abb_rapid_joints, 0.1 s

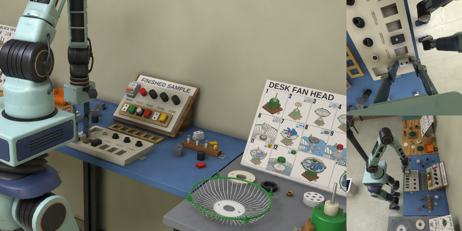R joints -11 32 8 138 -22 11 -51, 328 96 45, 0 0 -100, -100 0 0, 46. Torso joints 401. Base. Camera -805 -987 704, 79 50 -35, 54 -84 5
MoveAbsJ [-10.8,31.9,7.6,138.4,-22.4,10.6,-50.8], vmax, fine, tool0;
g_MoveTo 45.8;
Set_torso [400.6];
Set_base [0.0,0.0,0.0];

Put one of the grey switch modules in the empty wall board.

MoveAbsJ [-8.5,29.1,10.3,138.0,-21.1,14.1,-51.4], vmax, fine, tool0;
